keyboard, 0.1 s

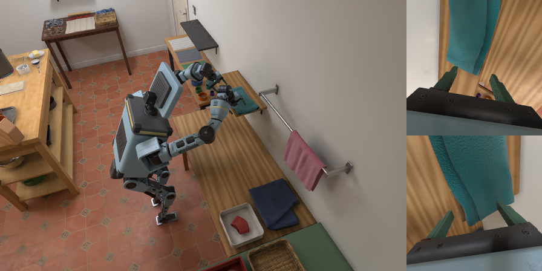R 186 1196 1363, 46 87 17, 82 -49 29, 99. L 79 1142 1530, 50 84 18, -79 54 -28, 74. Base. Camera 2349, -3 73 68, 100 4 0

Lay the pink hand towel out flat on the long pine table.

R> a2 r13 s3 i1 l2 x8 L> d1 r5 s2 i1 l3 x3
